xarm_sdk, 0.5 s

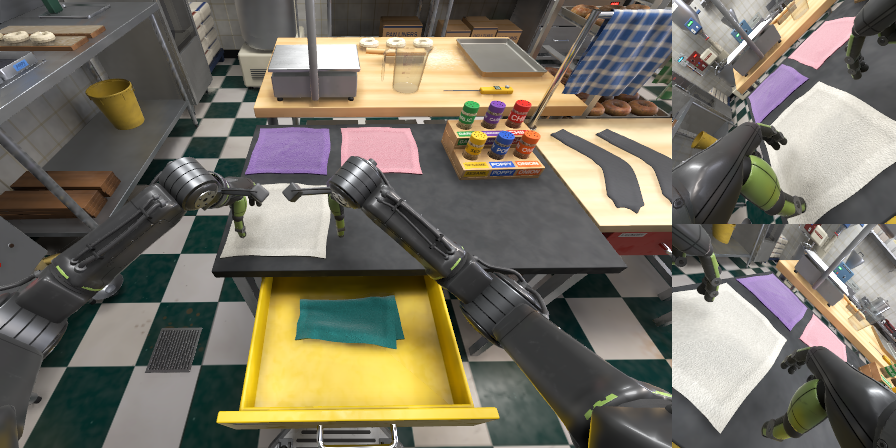R 540 -4 915, 1 -1 -100, 99 12 1, 79, tips 15 0 125, 24 94 126, 6 94 125, -10 41 66, -21 39 59. L 537 202 916, 1 1 -100, -99 11 -1, 79, tips 15 0 124, 24 -94 125, 7 -94 125, -10 -40 66, -21 -39 60. Base. Head 0 50. Camera 101 1 1410, 64 0 -77, 0 -100 0
right.set_servo_cartesian([540.4, -4.0, 914.5, 179.7, 0.8, 97.2])
right.set_gripper_position(702)
right.move_thumb(14.9, -0.5, 124.6)
right.move_index(24.2, 93.7, 125.5)
right.move_middle(6.2, 93.9, 125.5)
right.move_ring(-10.0, 40.5, 65.9)
right.move_little(-21.4, 38.8, 59.2)
left.set_servo_cartesian([537.1, 202.0, 916.2, -179.3, 0.5, -96.6])
left.set_gripper_position(700)
left.move_thumb(14.8, 0.3, 124.3)
left.move_index(24.0, -93.9, 125.5)
left.move_middle(6.7, -93.6, 125.1)
left.move_ring(-9.8, -39.7, 66.4)
left.move_little(-20.9, -38.7, 59.6)
base.move(0.0, 0.0, 0.0)
head.move(0.0, 49.9)

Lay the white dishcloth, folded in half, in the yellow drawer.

right.set_servo_cartesian([599.0, 40.9, 906.6, 179.4, 0.7, 97.2])
right.set_gripper_position(722)
right.move_thumb(14.9, -1.3, 124.7)
right.move_index(23.7, 94.3, 125.5)
right.move_middle(6.2, 95.0, 125.5)
right.move_ring(-10.0, 40.6, 66.1)
right.move_little(-21.1, 38.8, 59.2)
left.set_servo_cartesian([595.7, 239.7, 908.3, -179.0, 0.5, -96.5])
left.set_gripper_position(721)
left.move_thumb(14.8, 1.5, 124.3)
left.move_index(24.0, -94.4, 125.5)
left.move_middle(6.7, -94.4, 125.1)
left.move_ring(-9.9, -39.7, 66.3)
left.move_little(-20.6, -38.7, 59.7)
base.move(0.2, 0.0, 0.0)
